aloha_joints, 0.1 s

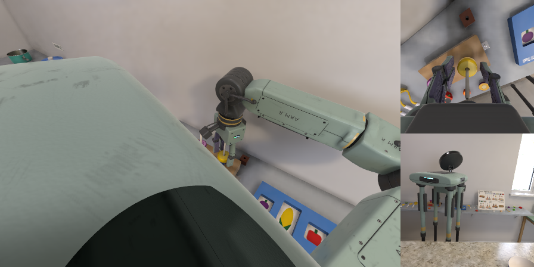R joints 8 99 -79 120 -77 95 -57, 472 327 94, 0 0 -100, -17 -98 0, 56. Torso joints 619. Base. Camera 202 68 551, 40 59 -70, 83 -56 0
[0.141, 1.731, -1.378, 2.091, -1.335, 1.658, -0.992, 0.46, 0.619, 0.000, 0.000, 0.000]

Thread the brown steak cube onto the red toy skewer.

[0.140, 1.739, -1.366, 2.086, -1.324, 1.665, -0.993, 0.46, 0.619, 0.000, 0.000, 0.000]
